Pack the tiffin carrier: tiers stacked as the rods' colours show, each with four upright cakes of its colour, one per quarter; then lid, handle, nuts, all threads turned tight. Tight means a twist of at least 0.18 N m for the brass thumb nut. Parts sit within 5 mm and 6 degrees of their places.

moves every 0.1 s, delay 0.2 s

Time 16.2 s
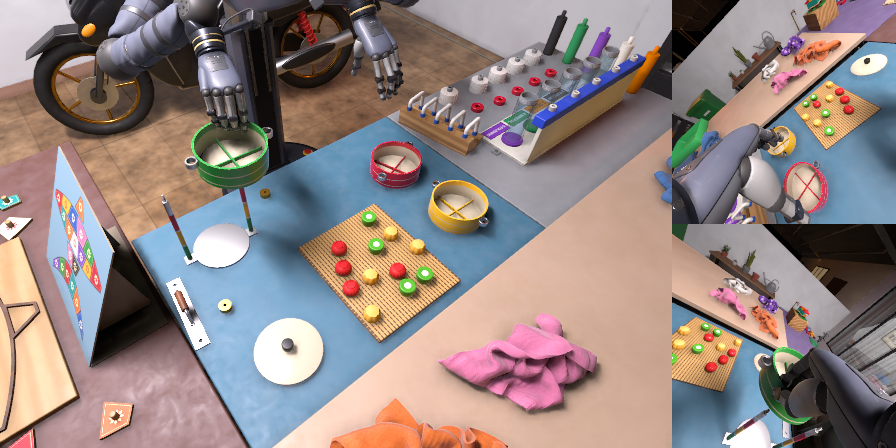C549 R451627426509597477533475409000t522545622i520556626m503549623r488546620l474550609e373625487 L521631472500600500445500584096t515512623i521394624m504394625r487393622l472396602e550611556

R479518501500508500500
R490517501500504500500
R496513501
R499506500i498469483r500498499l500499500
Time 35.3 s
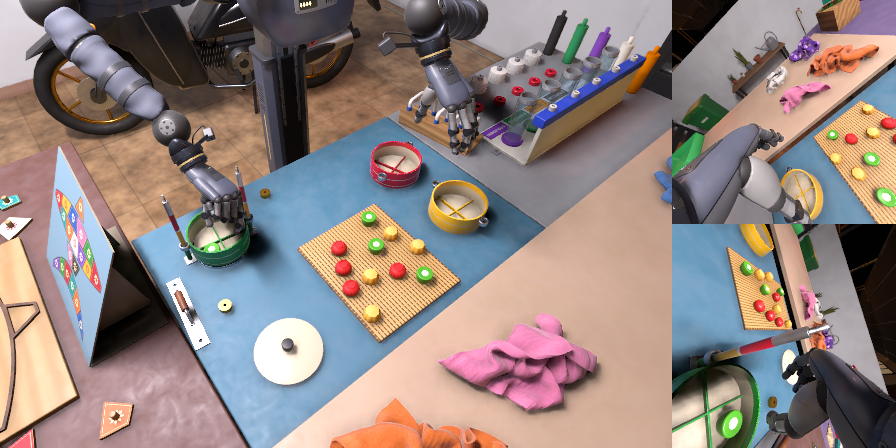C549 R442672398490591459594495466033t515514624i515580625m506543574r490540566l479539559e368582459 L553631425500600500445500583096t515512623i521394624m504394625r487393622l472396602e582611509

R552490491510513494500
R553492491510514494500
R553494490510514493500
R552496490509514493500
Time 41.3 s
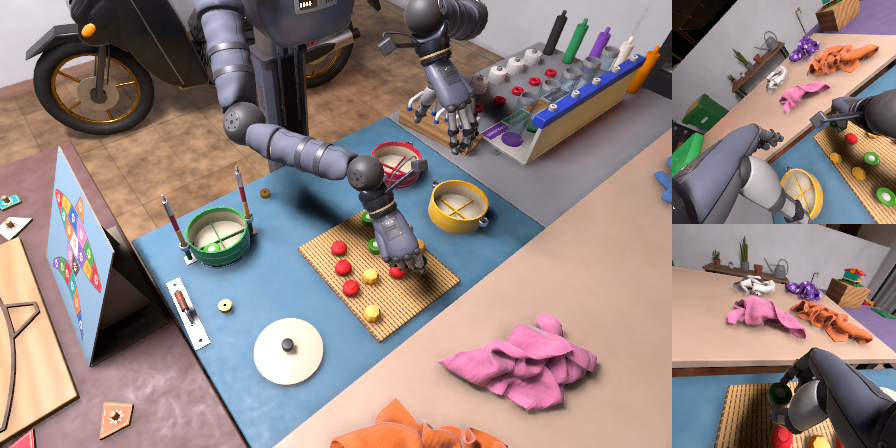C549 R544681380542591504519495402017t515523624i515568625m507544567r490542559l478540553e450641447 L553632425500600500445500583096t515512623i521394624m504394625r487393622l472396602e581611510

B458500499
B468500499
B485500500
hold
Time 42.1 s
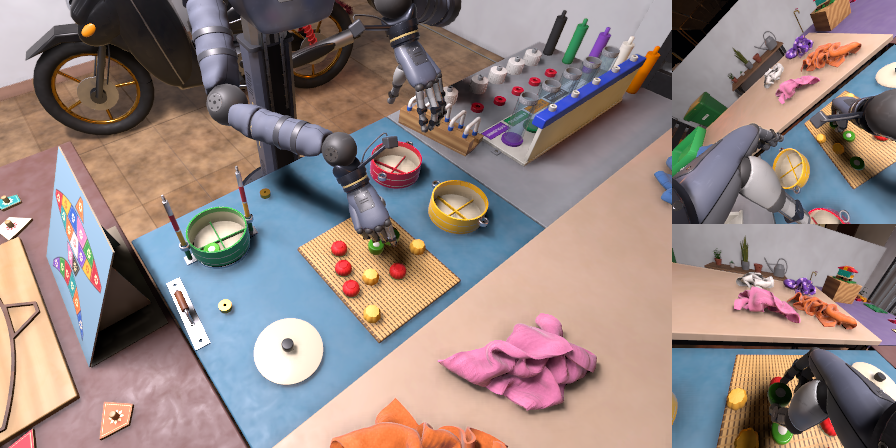C549 R532681397542591504518495402017t515523624i515568625m507544567r490542559l478540553e438641464 L541632443500600500445500583096t515512623i521394624m504394625r487393622l472396602e569611528

hold
hold
hold
hold
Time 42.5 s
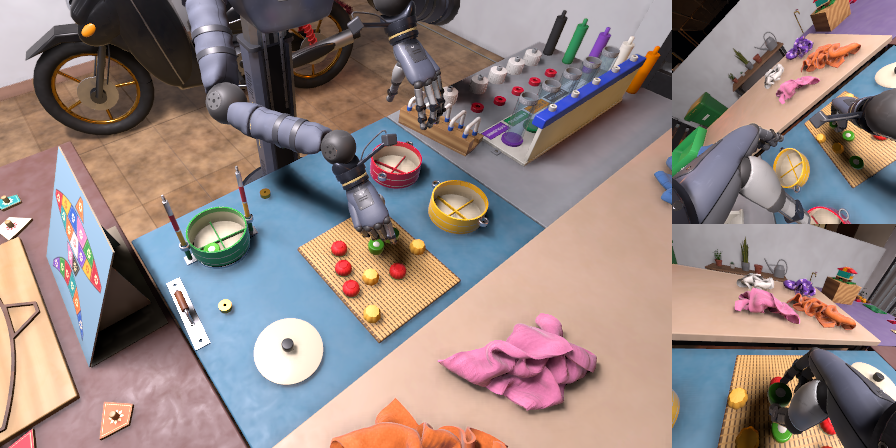C549 R532680398543590503519495402017t515523624i515568625m507544567r490542559l478540553e438641464 L540631444500600500445500583096t515512623i521394624m504394625r487393622l472396602e569611528

R492495496
R483493490
R473490485
R466487483
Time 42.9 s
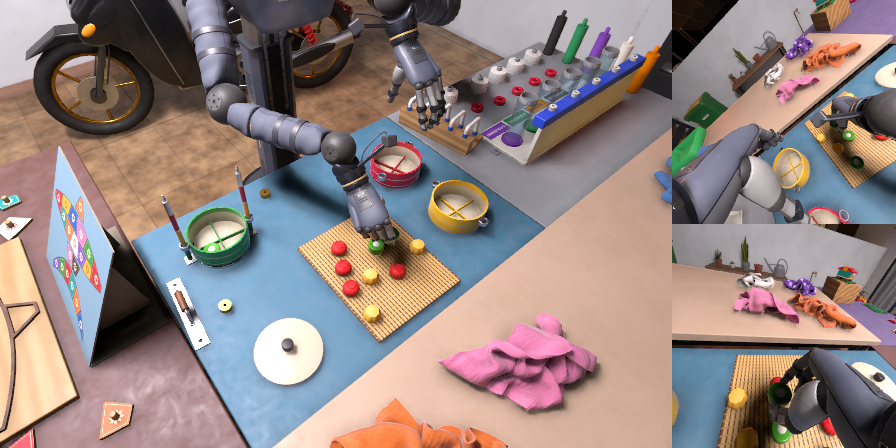C549 R531680398542591503519495402017t515524624i515568625m507544567r490542559l478540553e438641464 L540631444500600500445500583096t515512623i521394624m504394625r487393622l472396602e569611528

R459484482500501500500
R455483482500502500500
R453483485500503500500
R451484488500504500500e461493497
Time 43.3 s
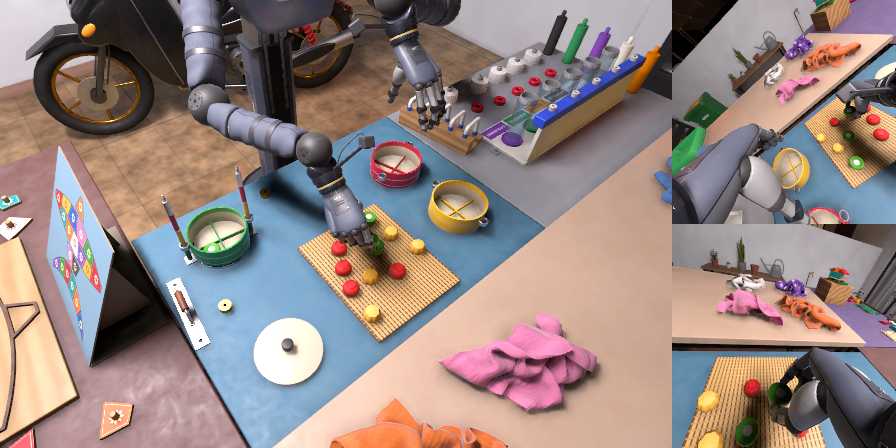C549 R517674390542591503518495402017t515524624i515568625m507544567r490542559l478540553e427640461 L540631443500600500445500583096t515512623i521394624m504394625r487393622l472396602e569611528

R450485493500504500500
R449486497501505500500
R449486502500506500500
R449488506500506500500
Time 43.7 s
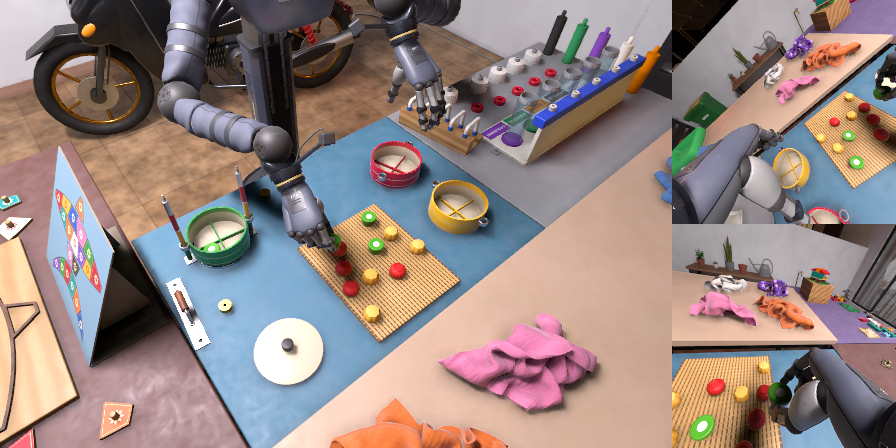C549 R496668384542591500512494401017t515524624i515568625m507544567r490542559l478540553e410637460 L541631443500600500445500583096t515512623i521394624m504394625r487393622l472396602e569611528

R450491512500507500500
R450493516500508500500
R451498521501509500500
R453502524501509500500e454483523
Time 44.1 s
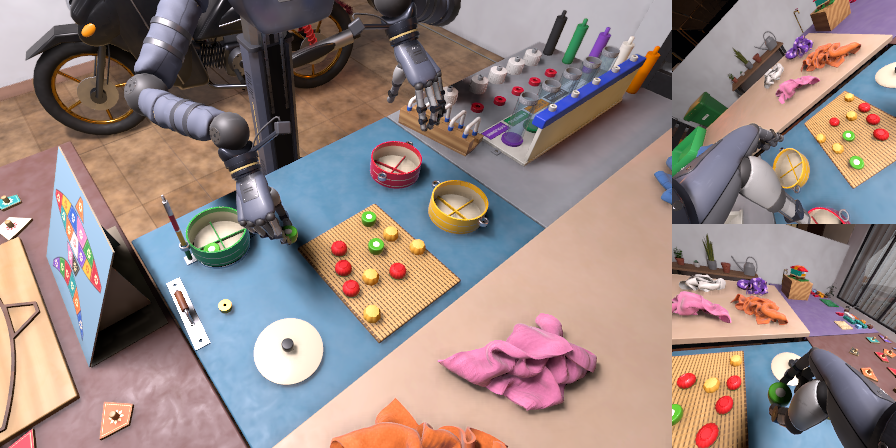C549 R474663386543590496503494400017t515524624i515568625m507544567r490542559l478540553e391634465 L540631443500600500445500583096t515512623i521394624m504394625r487393622l472396602e569611528

R456508528500510500500e456481526
R460513530500510500500
R466522528500508500500
R473531524500507500500
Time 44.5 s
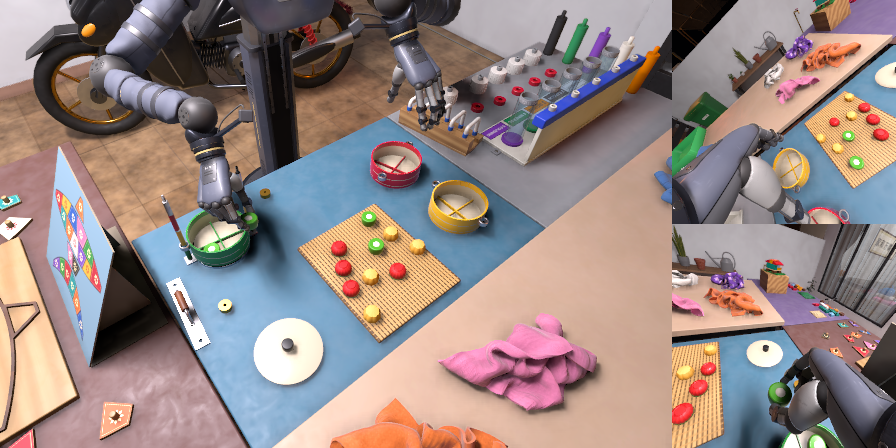C549 R453663396542590490489494401017t515524624i515568625m507544567r490542559l478540553e371628475 L540631443500600500445500583096t515512623i521394624m504394625r487393622l472396602e569611528

R482540517501505500500
R490545510501503500500
R496544504
R499539502500500501500e510519508
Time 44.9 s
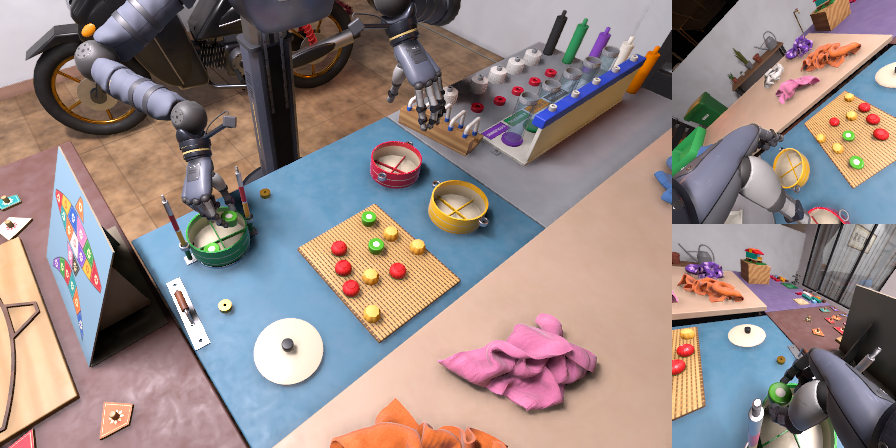C549 R441676406541590486478495403017t515524624i515568625m507544567r490542559l478540553e362627486 L540631444500600500445500583096t515512623i521394624m504394625r487393622l472396602e569611528

R500528500e508514504
R500519500e506510503
R501510500e504506502
R500504500e502502501
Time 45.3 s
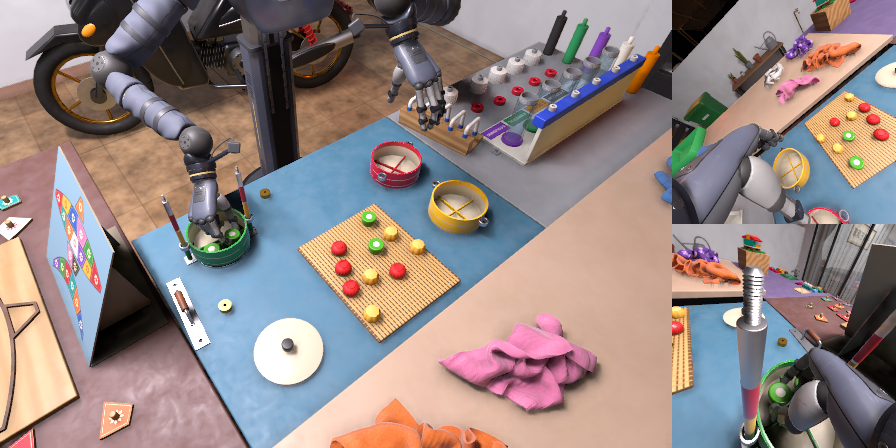C549 R440692407540591486478495403017t515524624i515568625m507544567r490542559l478540553e366635490 L540631443500600500445500583096t515512623i521394624m504394625r487393622l472396602e569611528

Re500501501
hold
hold
hold
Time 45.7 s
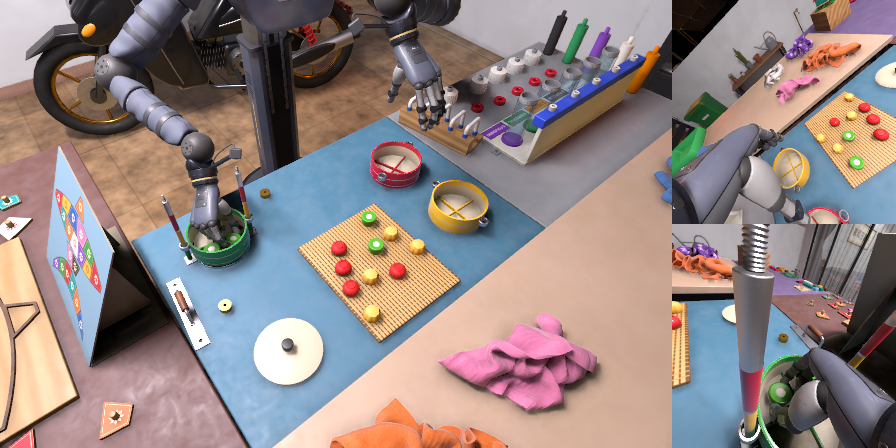C549 R440695407540591486478495403017t515524624i515568625m507544567r490542559l478540553e367637491 L540631443500600500445500583096t515512623i521394624m504394625r487393622l472396602e569611528

L509500504
L518500507
L528500511
L536500515
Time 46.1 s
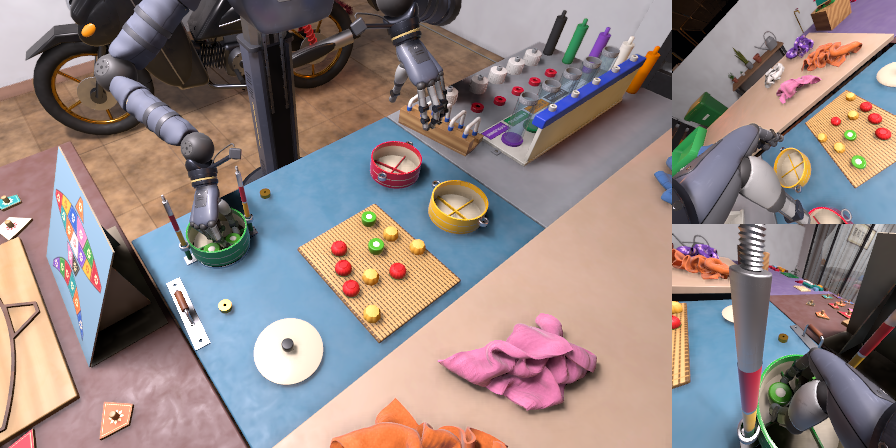C549 R440695407540591486478495403017t515524624i515568625m507544567r490542559l478540553e367637491 L543631444500600500445500583096t515512623i521394624m504394625r487393622l472396602e570611528

L542501517
L544500518
L541500516e521498527
L534500514
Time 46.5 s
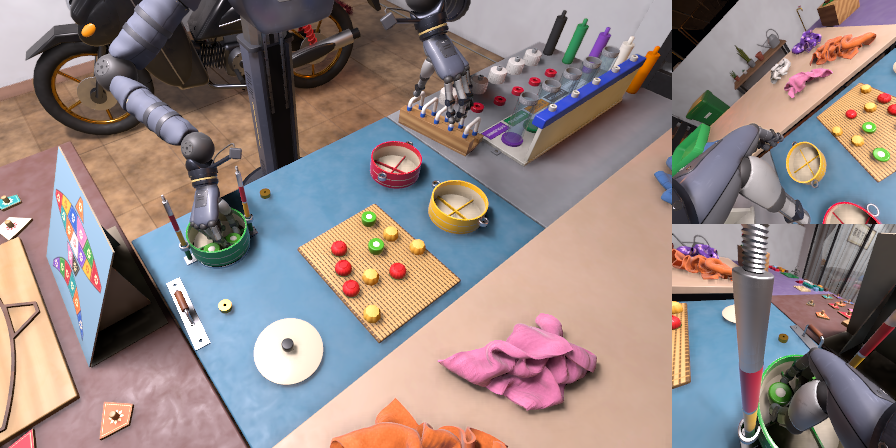C549 R440695407540591486478495403017t515524624i515568625m507544567r490542559l478540553e367637491 L559631451500600500445500583096t515512623i521394624m504394625r487393622l472396602e578612537

L526500510
L518500507
L509500504
hold
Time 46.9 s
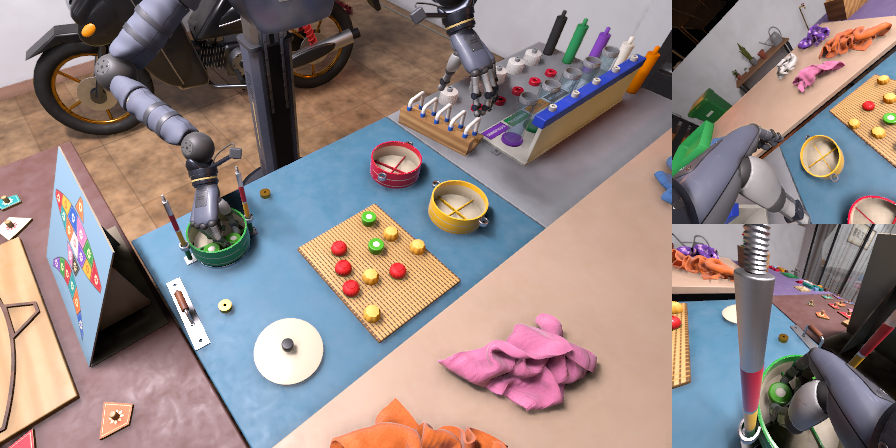C549 R440695407540591486478495403017t515524624i515568625m507544567r490542559l478540553e367637491 L572631456500600500445500583096t515512623i521394624m504394625r487393622l472396602e585612547

hold
Rt500503499i500496499
Rt500501500i500499500
R500499500t500499500i500501500
R500497500t500498500i500502500
R500489500t500497500i500503500
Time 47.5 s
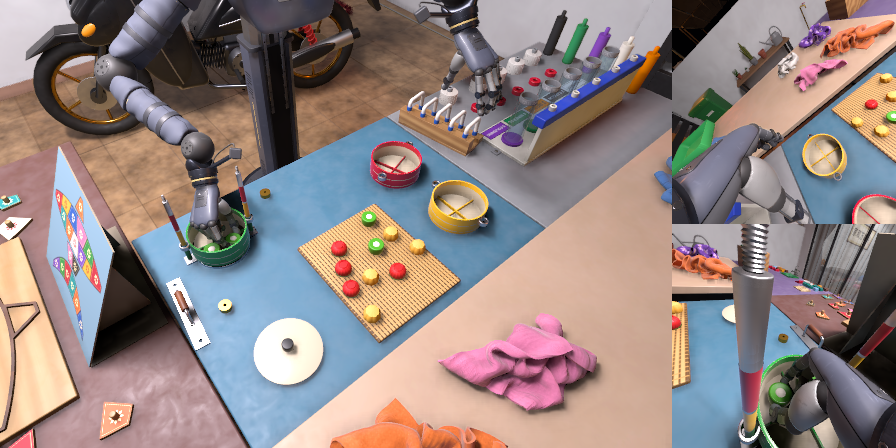C549 R440695407540591486478495403018t515523624i515568625m507544567r490542559l478540553e367637491 L573631457500600500445500583096t515512623i521394624m504394625r487393622l472396602e586612549

R500479501t500496500i500504500
R500467501t500492500i500510500m500500503r500500502l500500502
R500458500t500494500m500500505e488475489
R500451500m500500506e487470487
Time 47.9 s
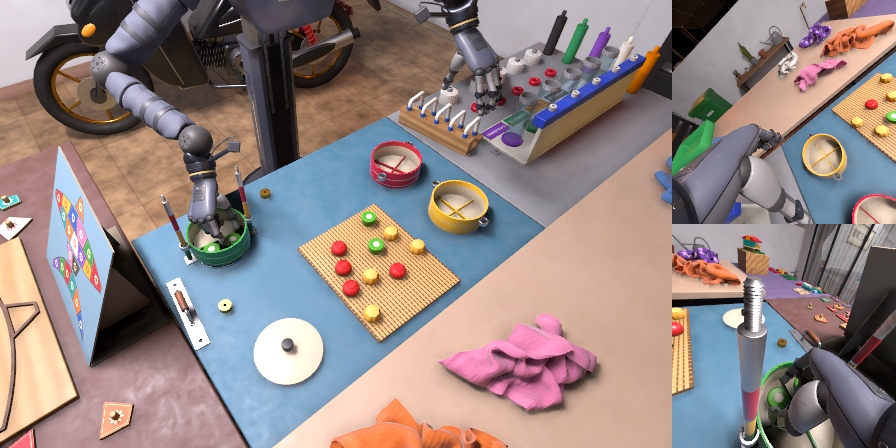C549 R440689407540591486478495403024t515519624i515573625m507544567r490542559l478540553e365635490 L573631457500600500445500583096t515512623i521394624m504394625r487393622l472396602e586612549

R500448500r500500502l500500502e488467487
R500446500m500500503e490466487
R500446500r500500502e491466488
R500448500r500500502l500500502e493467489
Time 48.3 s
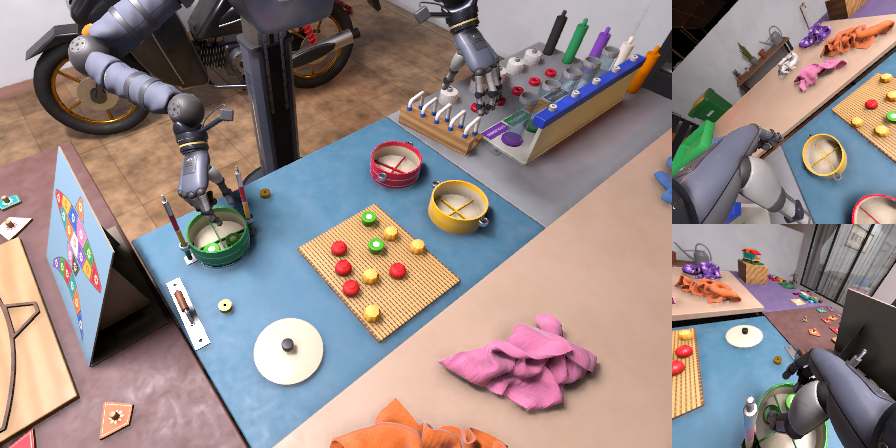C549 R440667407540591486477495403033t515514624i515580625m507543573r490542562l478540556e360623485 L573631457500600500445500583096t515512623i521394624m504394625r487393622l472396602e586612549

R502451500r500500502e495470490
R507459501500499501500e500473487
R512469502501499503500r500499501l501500501e505481484
R516482503501498505500r500499501e513501483
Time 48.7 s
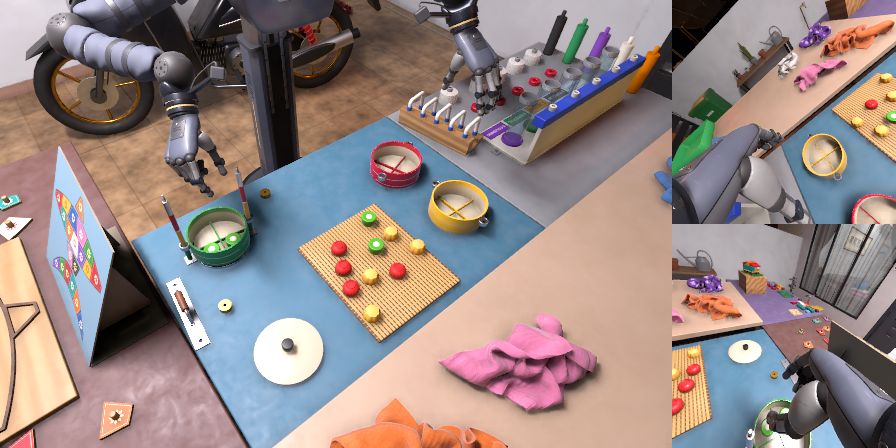C549 R441646407540591486478495403033t515514624i515580625m507543574r490542564l478540558e357609480 L573631457500600500445500583096t515512623i521394624m504394625r487393622l472396602e586612549

R521491503501497506500l501499501e522523482
R524496504502497506500r500499501e528533481
R530498505502496508500
R541504508502495512500e550531470
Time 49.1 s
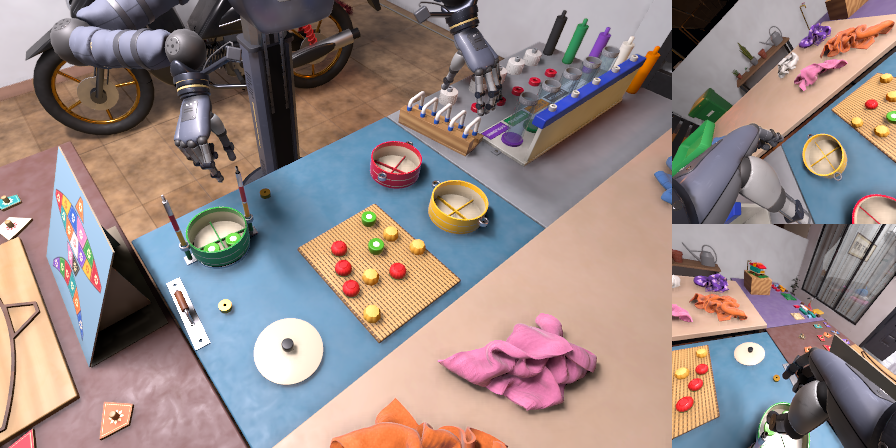C549 R448639409533594488481495402033t515514624i515580625m507543574r490541565l479539559e362609473 L573631457500600500445500583096t515512623i521394624m504394625r487393622l472396602e586612549

R552509509502494515500e561527467
R555513509501493515500
R554516510501493515500
R551520511501494515500 L500500500
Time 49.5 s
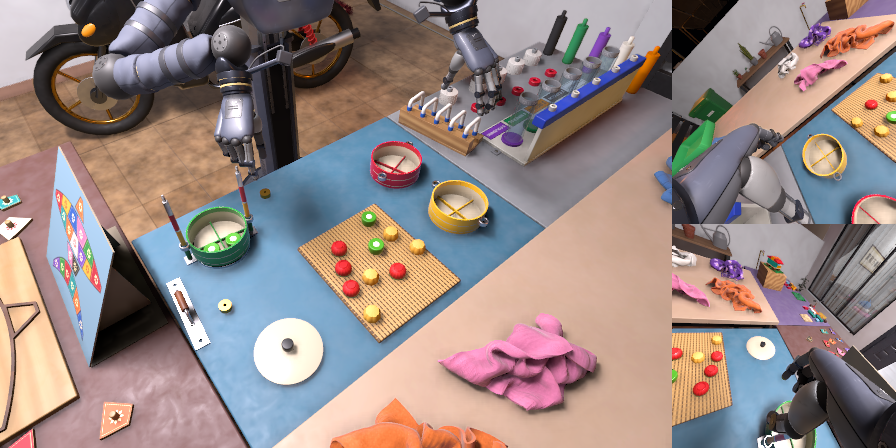C549 R465641413516598493490495401033t515514624i515580625m507543574r490540566l479539559e383622462 L573631457500600500445500583096t515512623i521394624m504394625r487393622l472396602e586612549

R550522511500494514500
R549525510500494514500
R548527510500494514500
R546529510499494513500e551503500
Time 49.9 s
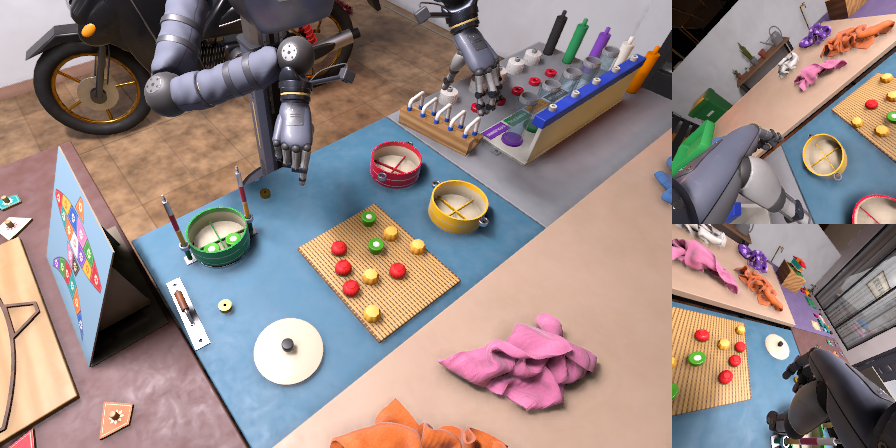C549 R487650417495600495501495400033t515514624i515580625m507543574r490540566l479539559e410629455 L573631457500600500445500583096t515512623i521394624m504394625r487393622l472396602e586612549

R545531510499494512500e549502504
R543533509499494512500e549502508
R541536509499495511500
R538539508498495510500
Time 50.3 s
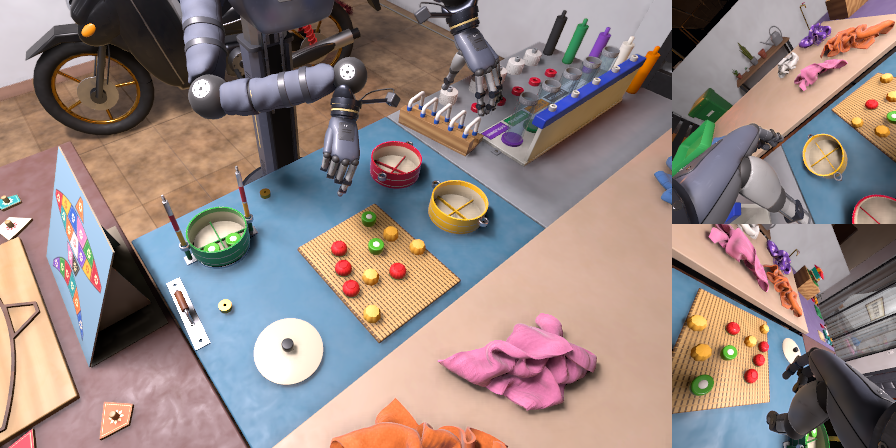C549 R506663422475597492510495401033t515514624i515580625m507543574r490540566l479539559e433631455 L574631457500600500445500583096t515512623i521394624m504394625r487393622l472396602e586612549

R532539507498496509500
R523538506499497506500
R514533504499498503500
R505525501
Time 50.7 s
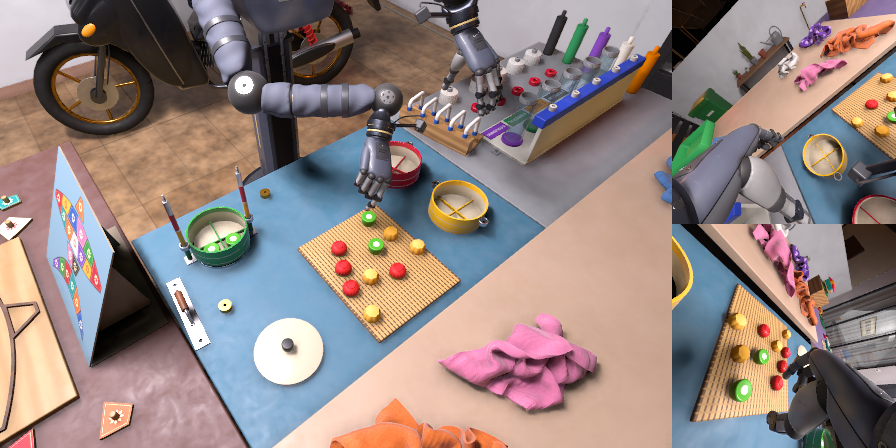C549 R521679425461591488517495402033t515514624i515580625m507543574r490540566l479539559e453632462 L574631457500600500445500583096t515512623i521394624m504394625r487393622l472396602e586612549

R501516500
R500509500
hold
R500500501500500500500
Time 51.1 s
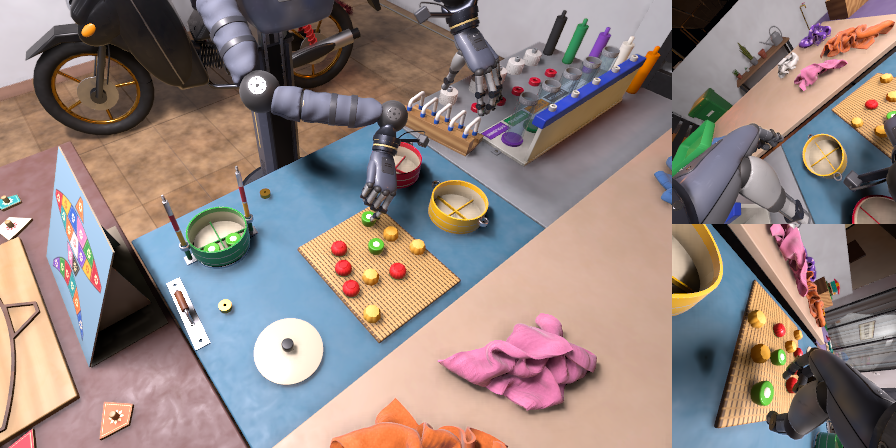C549 R523689425460591487519494402033t515514624i515580625m507543574r490540566l479539559e458635467 L573631457500600500445500583096t515512623i521394624m504394625r487393622l472396602e586612549

hold
R499500500
hold
hold
hold
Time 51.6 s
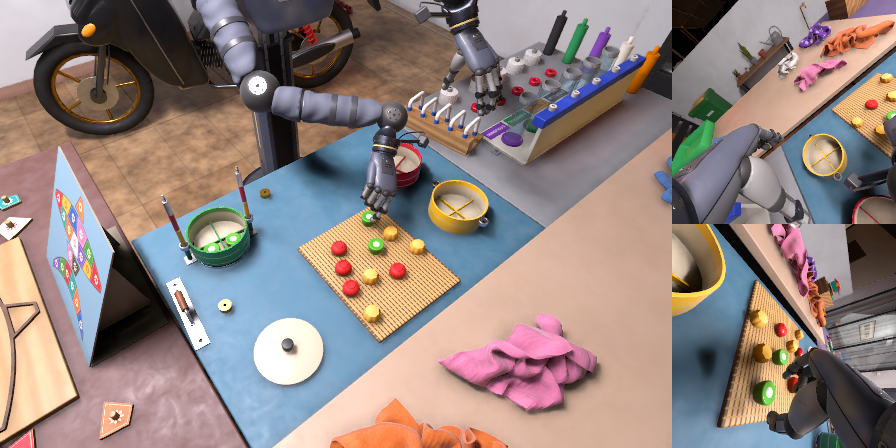C549 R523689426460591487519494402033t515514624i515580625m507543574r490540566l479539559e458635467 L573631457500600500445500583096t515512623i521394624m504394625r487393622l472396602e586612549

R501505500t500505500i500495500
R501509500
R500512500i500495500
R500513500t500504500i500495500
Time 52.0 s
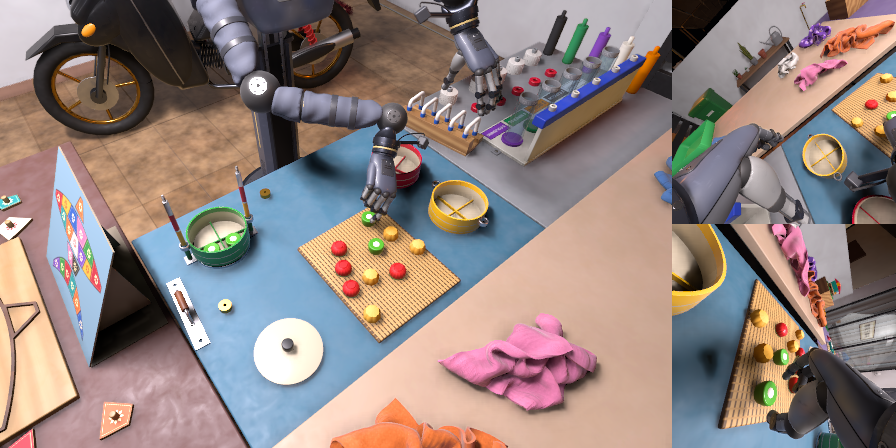C549 R523691426460591487519494402029t515516624i515578625m507543574r490540566l479539559e458635468 L573631457500600500445500583096t515512623i521394624m504394625r487393622l472396602e586612549

R500511500i500495500
R500507500t500503500i500495500
R500504500t500503500i500495500
Rt500499500i500499500
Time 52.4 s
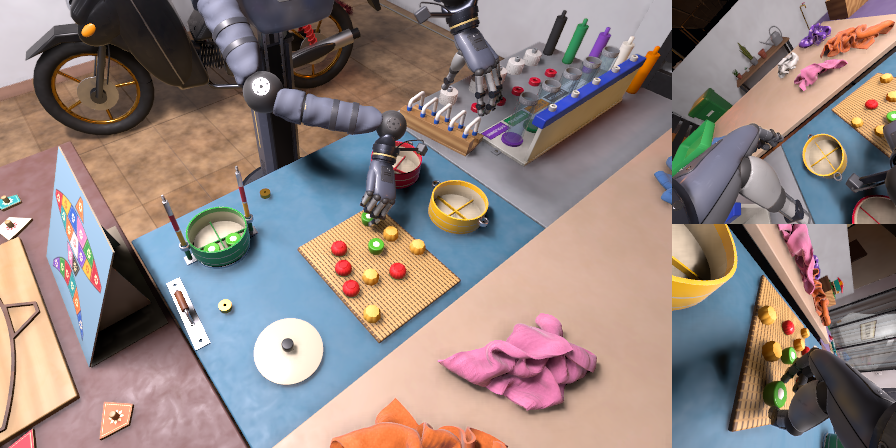C549 R523695425460591487519494402022t515520624i515572625m507543574r490540566l479539559e459637470 L573631457500600500445500583096t515512623i521394624m504394625r487393622l472396602e586612549

Rt500504500i501495499m500500499r500500499l500500499
R500500500501500500500t501505499i501494498m500500497r500500497l500500497
Rt501506499i501494499
Rt501506499m500500497r500500497l501500497
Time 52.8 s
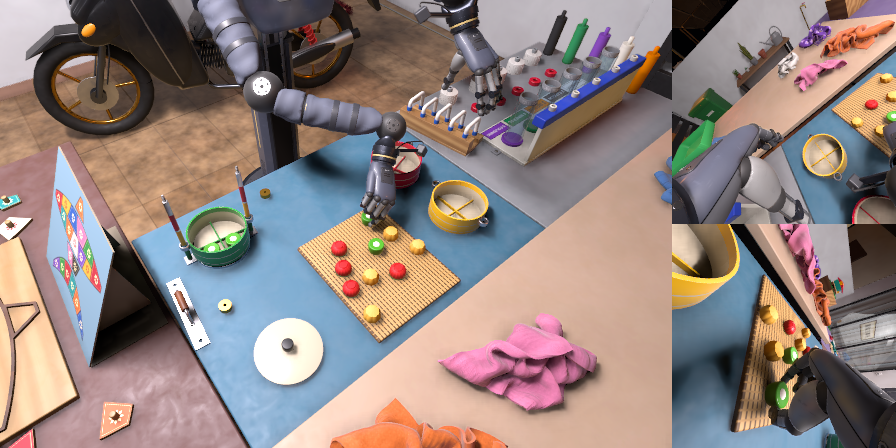C549 R523696425460591487519494402021t515521624i515570625m507543574r490540565l479539559e460637470 L573631457500600500445500583096t515512623i521394624m504394625r487393622l472396602e586612549

R500498500m500500497r500500497
R499489500m500500497l500501498e497495494
R498479498m500500497r500501498e494492490
R493470493500501500500e490490486
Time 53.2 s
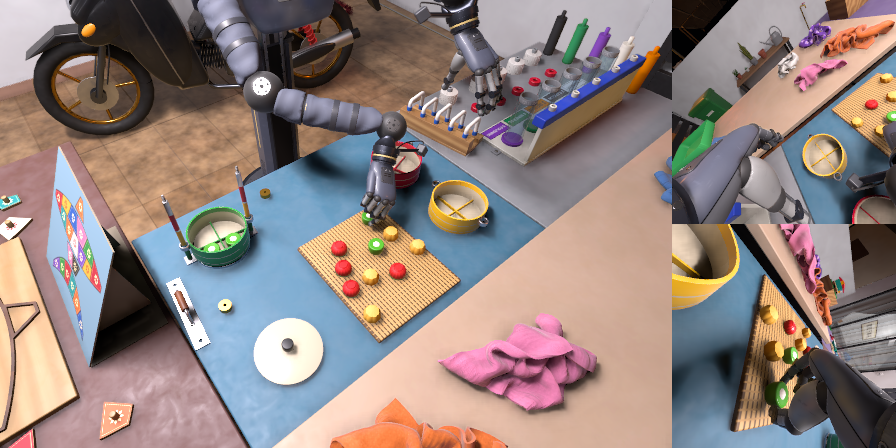C549 R523696426460591488519495402019t515522624i516569625m507544570r490540561l479539555e460637470 L574631457500600500445500583096t515512623i521394624m504394625r487393622l472396602e586612549

R486464486500502500500
R478463479500503500500i500495499m500501499r499501499l500501499
R471465475500504500500
R467467473500504501500
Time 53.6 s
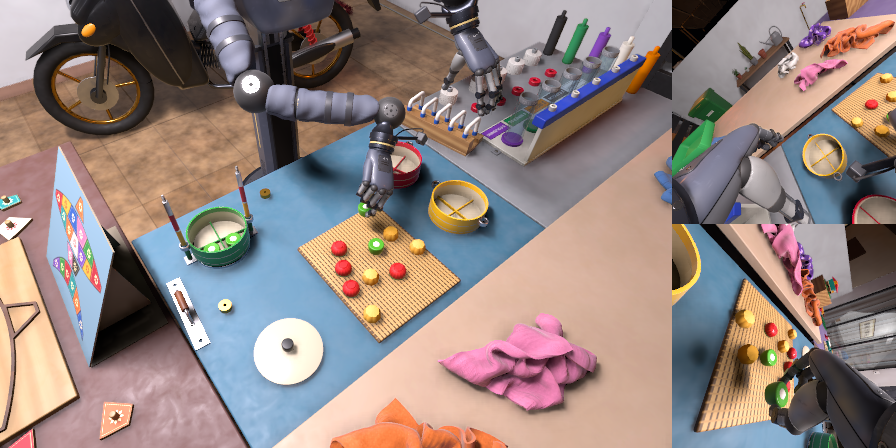C549 R519682421460591488517495402019t515522624i516568625m507544567r490541560l479540554e455633464 L574631457500600500445500583096t515512623i521394624m504394625r487393622l472396602e586612549

R465469473500504501500
R463471475500505500500
R460474477500506500500e469487486
R457475479500505500500
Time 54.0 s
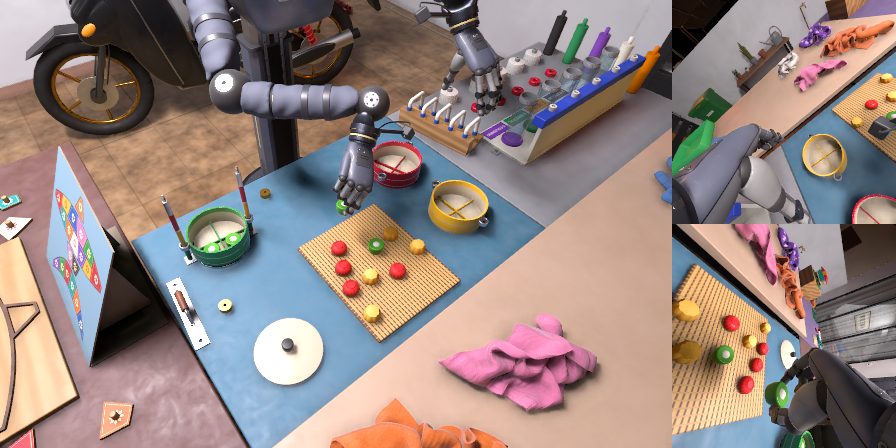C549 R505668410459591490511495401019t516522624i515568625m507544566r490541559l478541554e444628456 L573631457500600500445500583096t515512623i521394624m504394625r487393622l472396602e586612549

R455476481500505500500
R454479484500506500500
R453480488500506501500
R451483492500506501500
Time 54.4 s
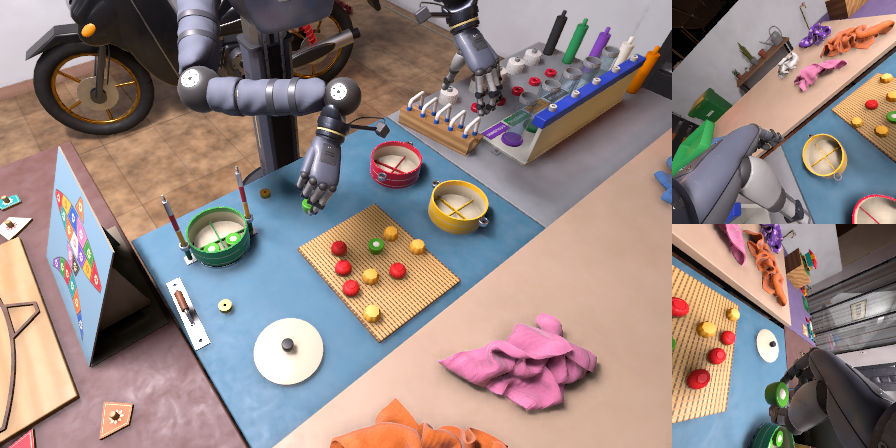C549 R486658401459591494503494400019t516523624i515568625m507544566r490541559l478541554e430623451 L573631457500600500445500583096t515512623i521394624m504394625r487393622l472396602e586612549

R449485496500506500500e459490499
R448488500501506500500
R447492504501507500500
R448497509500507500500
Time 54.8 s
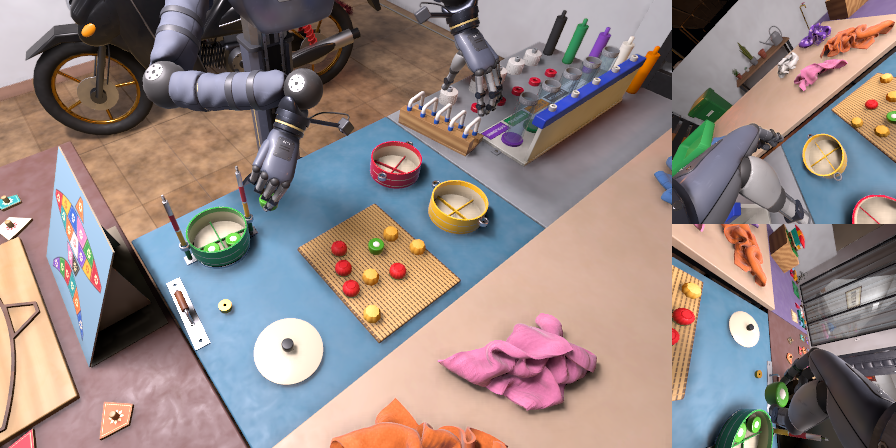C549 R465651398458591497494494400019t516523624i515568625m507544566r490541559l478541554e413620450 L574631457500600500445500583096t515512623i521394624m504394625r487393622l472396602e586612549

R449501513500506501500
R451508516500505501500
R453515518500505500500
R458524519501505500500
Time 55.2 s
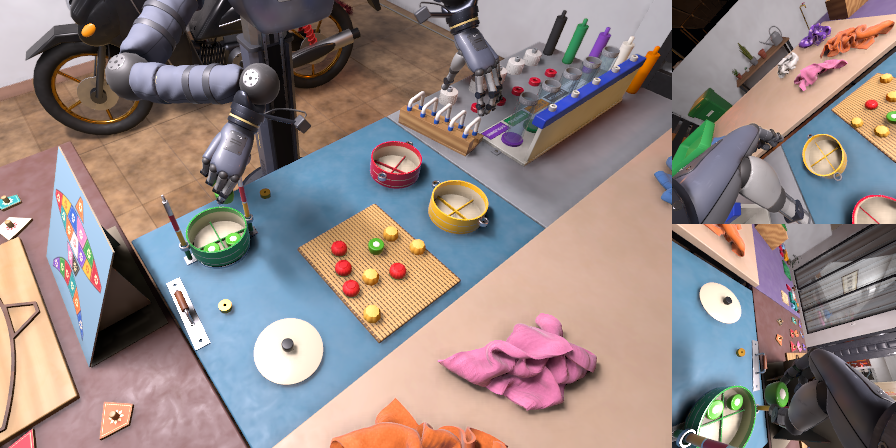C549 R443650402458591501485495401018t516523624i515568625m507544566r490541559l478541554e394617454 L573631457500600500445500583096t515512623i521394624m504394625r487393622l472396602e586612549

R465532518501504500500e469493518
R475541514500503500500e479497514
R483547509
R492551505
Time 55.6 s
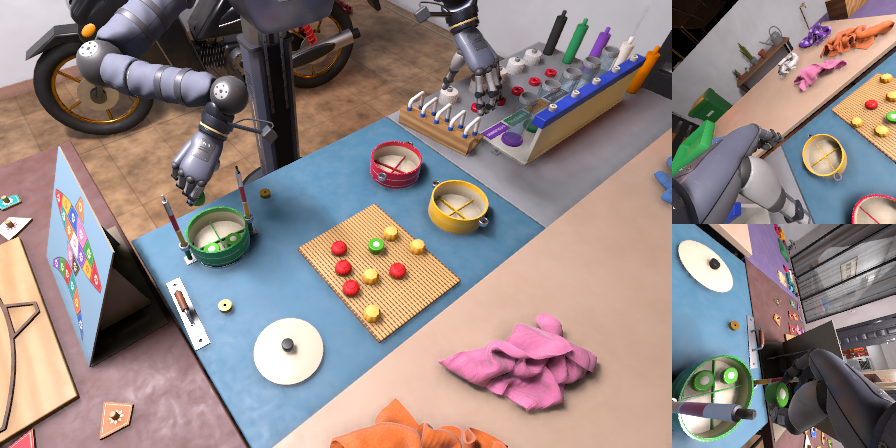C549 R425662409458591504479495402018t516523624i515568625m507544566r490541559l478541554e377615462 L573631457500600500445500583096t515512623i521394624m504394625r487393622l472396602e586612549

R498552502500501500500
R500547501
R500539500
R500529500
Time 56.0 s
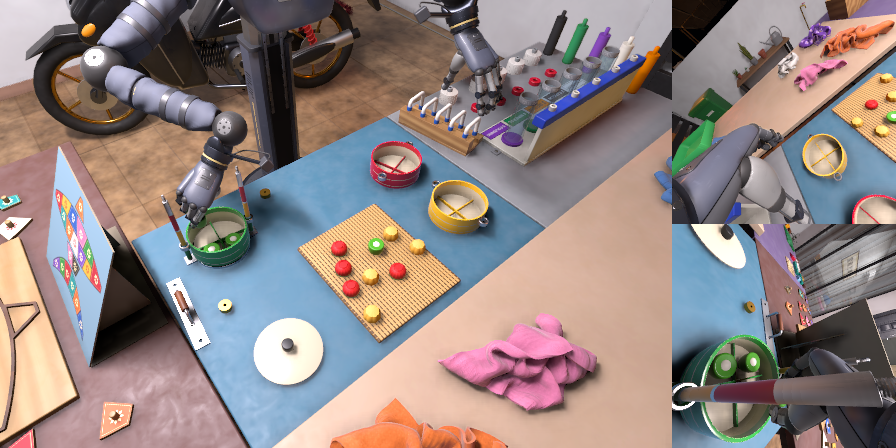C549 R422684411458591505477495403018t516523624i515568625m507544566r490541559l478541554e376620465 L573631457500600500445500583096t515512623i521394624m504394625r487393622l472396602e586612549

R500519500
R500510500
hold
R500501500
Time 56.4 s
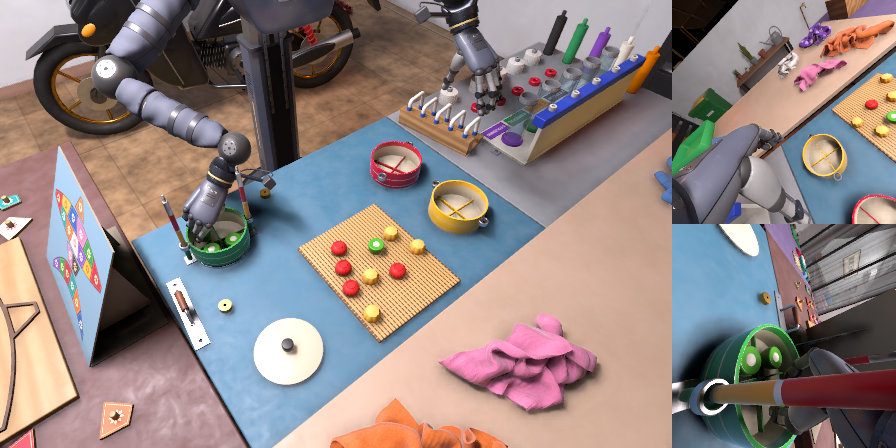C549 R422695411458591505477495403018t516523624i515568625m507544566r490541559l478541554e379626467 L573631457500600500445500583096t515512623i521394624m504394625r487393622l472396602e586612549

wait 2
Rt500504500i501497500
R500499500t500501500i500499500
Rt500499500i500501500
R500497500t500498500i500502500
R500490500t500496500i500503500
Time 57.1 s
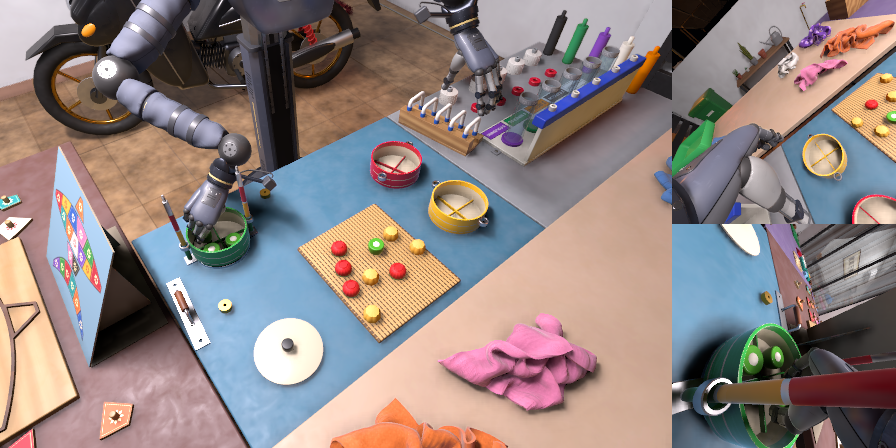C549 R422695411458591505477495403019t515523624i515568625m507544566r490541559l478541554e379626467 L573631457500600500445500583096t515512623i521394624m504394625r487393622l472396602e586612549

R500480500t500496500i500504500
R500468500t500492500i500509500m500499503r500500502l500500502
R500458500t500495500i500508500m500499505r500499505e492480495
R502452500m500500506l501498503
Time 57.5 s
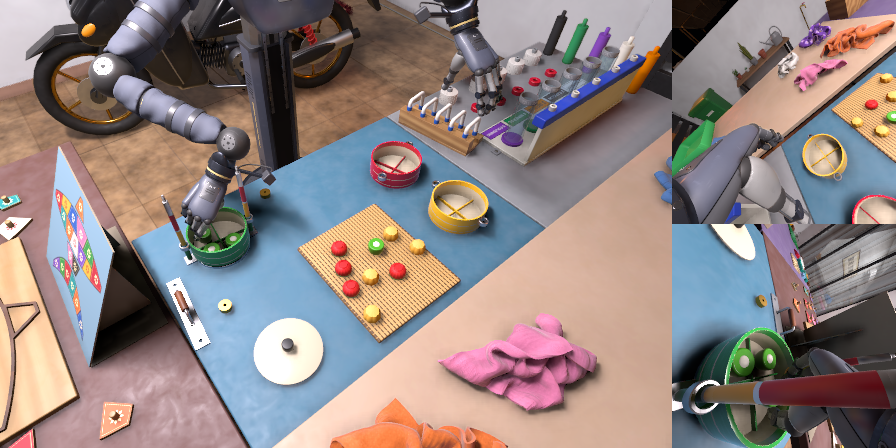C549 R422689411458591505477495403025t515518624i515573625m507544567r490541559l478541554e378624466 L573631457500600500445500583096t515512623i521394624m504394625r487393622l472396602e586612549

R504449498500499499500t500499500r500499503l501498503
R509448496500498498500i500501500m499500503r500500502l501499503
R515449493500497497500
R523454490500495496500r500500501l500500502
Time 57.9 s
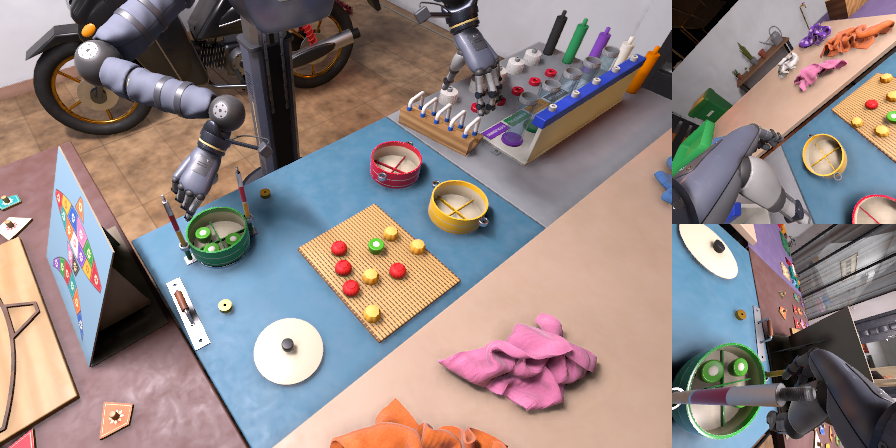C549 R424668410459591504478494403033t515514624i515579625m507544573r490540564l479539557e375616464 L573631457500600500445500583096t515512623i521394624m504394625r487393622l472396602e586612549

R530460487500493495500
R536467485500492493500
R541474484500491491500e523500485
R545482485499490491500
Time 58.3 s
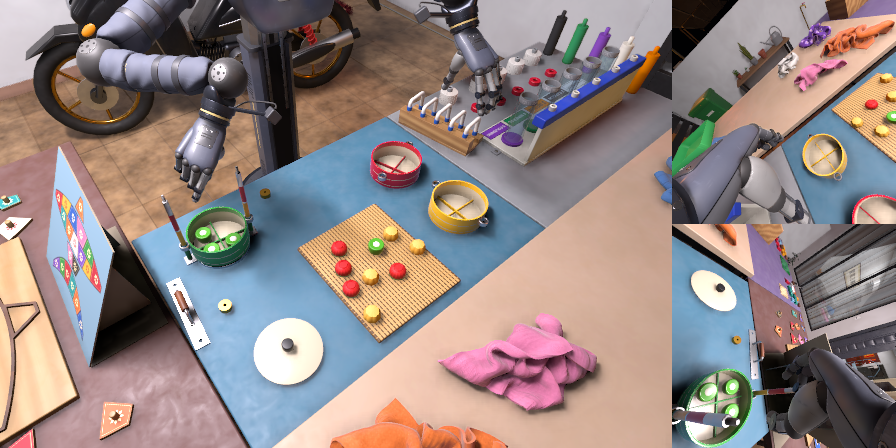C549 R435649406465594501486496401033t515514624i515580625m506543574r490540566l478539560e379613460 L573631457500600500445500583096t515512623i521394624m504394625r487393622l472396602e586612549

R548489486499489490500
R550496488500489489500
R550501490501489489500
R550507492501489490500
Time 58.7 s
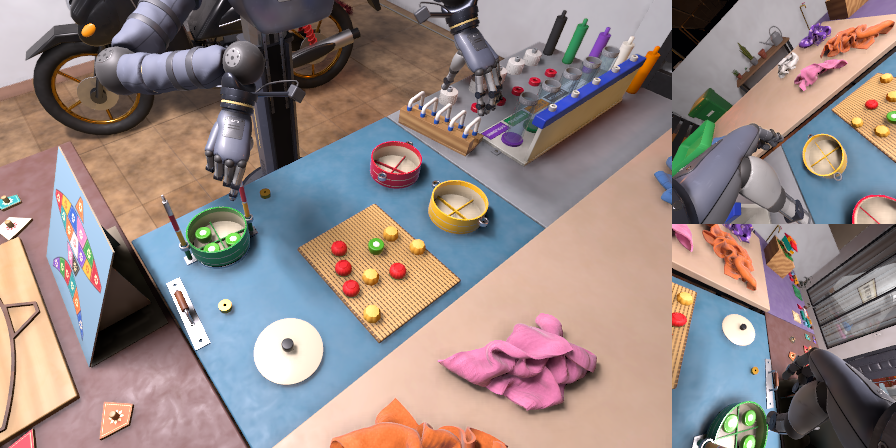C549 R455643399479598496501497400033t515514624i515580625m506543574r490540566l478539560e390615454 L573631457500600500445500583096t515512623i521394624m504394625r487393622l472396602e586612549

R550510494501489490500
R550514496502489490500
R549518498502490490500
R547522501502490490500
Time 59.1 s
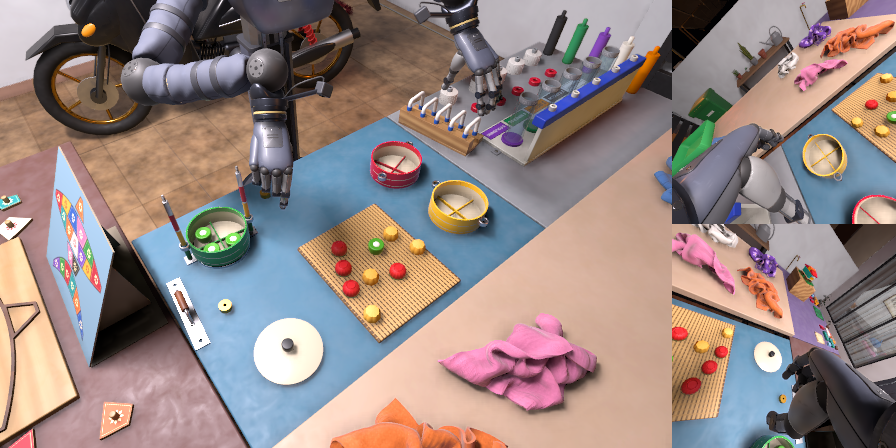C549 R478646396494600497517498401033t515514624i515580625m506543574r490540566l478539560e402619452 L573631457500600500445500583096t515512623i521394624m504394625r487393622l472396602e586612549

R546524503503490491500e522511502
R544527504503491491500e522510502
R543529505503491492500
R541533507503491492500
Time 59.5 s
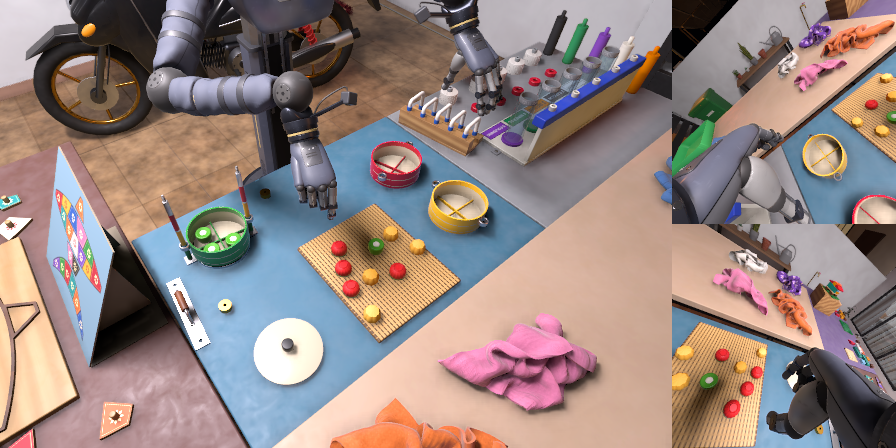C549 R499655397508600502531499405033t515514624i515580625m506543574r490540566l478539560e413624452 L573631457500600500445500583096t515512623i521394624m504394625r487393622l472396602e586612549

R539535507503492492500
R534539508503493494500
R529541508502494495500
R522541506502496496500
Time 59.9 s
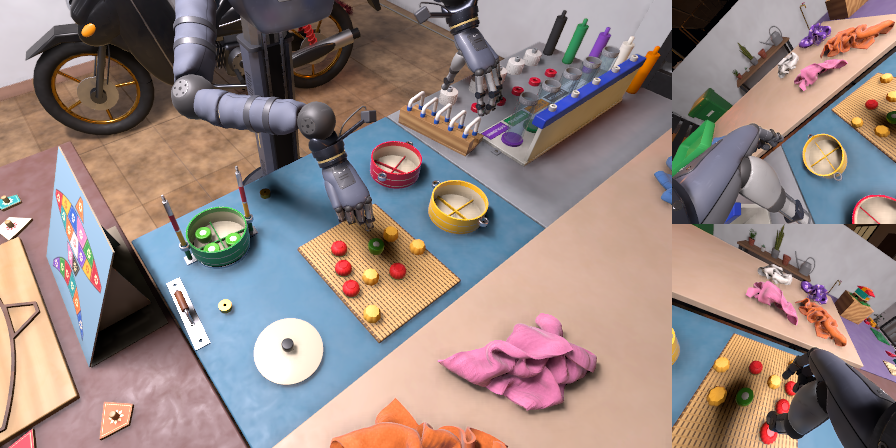C549 R517669400518598509543500410033t515514624i515580625m506543574r490540566l478539560e424630454 L573631457500600500445500583096t515512623i521394624m504394625r487393622l472396602e586612549

R514538504501497497500
R506529502
R501520501500500499500
R499511500
